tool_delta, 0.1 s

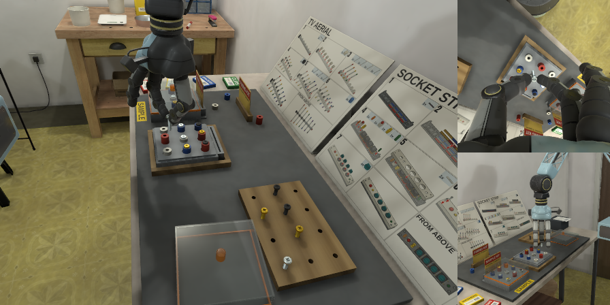R -109 336 565, -4 100 3, -76 -5 65, 9, tips 0 -16 175, 30 95 176, 0 16 178, -30 95 177. Camera 483, 5 61 79, 100 -7 0

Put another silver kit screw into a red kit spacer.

R497519502499500498491t500507497i500500500m500489495r500500500
